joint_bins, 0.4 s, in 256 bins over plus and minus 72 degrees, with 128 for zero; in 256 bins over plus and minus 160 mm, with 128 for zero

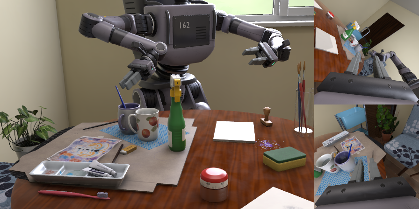R joints 105 69 -127 127 -142 112 134, 371 -484 146, 20 -84 -50, -97 -23 0, 20. L joints 69 30 -80 74 -9 44 -56, 531 -11 217, 4 -100 2, -73 -2 69, 40. Torso joints 309. Camera 1504 -1045 425, -82 50 -28, 53 85 -3

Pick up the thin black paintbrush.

110 118 124 109 132 120 149 54 128 128 128 128 128 128 128 107 129
